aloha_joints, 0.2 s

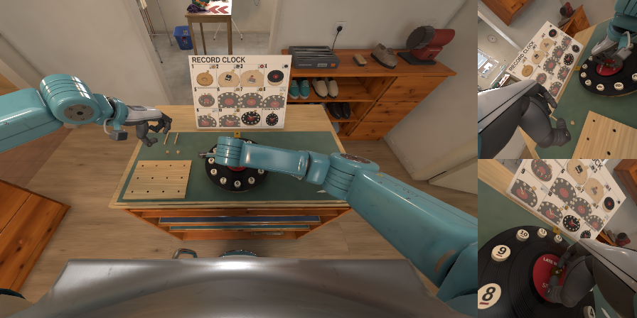R joints 59 7 -81 91 18 -99 96, 471 4 38, 0 0 -100, 94 -34 0, 11, tips 17 29 107, 17 64 108, 6 45 63. L joints 77 68 -76 120 67 -57 27, 466 246 176, 0 0 -100, -87 49 0, 15, tips 17 -26 106, 17 -68 108, 6 -44 74. Torso joints 365. Base. Head 0 55. Camera 120 0 551, 58 0 -82, 0 -100 0
[1.349, 1.183, -1.332, 2.092, 1.176, -0.997, 0.466, 0.15, 0.017, -0.026, 0.106, 0.017, -0.068, 0.108, 0.006, -0.044, 0.074, 1.029, 0.116, -1.420, 1.590, 0.306, -1.726, 1.674, 0.11, 0.017, 0.029, 0.107, 0.017, 0.064, 0.108, 0.006, 0.045, 0.063, 0.365, 0.000, 0.000, 0.000, -0.001, 0.959]

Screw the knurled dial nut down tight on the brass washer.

[1.348, 1.182, -1.332, 2.091, 1.174, -0.997, 0.467, 0.16, 0.017, -0.026, 0.106, 0.017, -0.068, 0.108, 0.006, -0.044, 0.074, 1.073, 0.239, -1.476, 1.695, 0.363, -1.494, 1.435, 0.13, 0.017, 0.027, 0.107, 0.018, 0.066, 0.108, 0.007, 0.044, 0.063, 0.366, 0.000, 0.000, 0.000, -0.004, 0.960]
